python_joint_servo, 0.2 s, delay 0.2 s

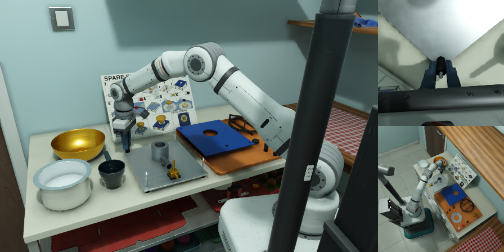R joints -45 52 68 0 60 -22, 536 480 49, 0 -1 -100, -92 39 0, 17. Torso joints 435. Base. Camera -451 436 585, 89 -18 -42, -19 -98 3
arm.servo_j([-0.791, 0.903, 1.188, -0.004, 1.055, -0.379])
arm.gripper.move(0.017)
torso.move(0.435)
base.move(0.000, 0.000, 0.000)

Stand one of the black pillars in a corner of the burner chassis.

arm.servo_j([-0.791, 0.904, 1.192, -0.004, 1.050, -0.379])
arm.gripper.move(0.031)
